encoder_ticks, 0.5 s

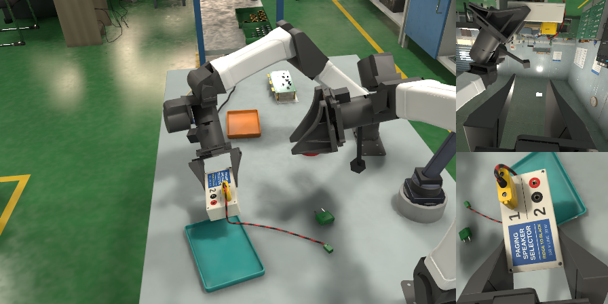R joints 24 47 59 72 51 111, 448 29 96, -23 59 -77, 97 14 -18, 65. L joints 76 -9 119 23 163 34, 288 39 211, 98 4 -20, -1 99 13, 48. Camera 351 730 701, 9 -80 -59, -100 -6 -6
2325,2586,2714,2864,2626,3307,65,2908,1941,3407,2312,3905,2437,48

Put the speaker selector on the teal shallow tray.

2409,2796,2426,2889,2695,3256,55,2909,1940,3407,2315,3907,2438,48
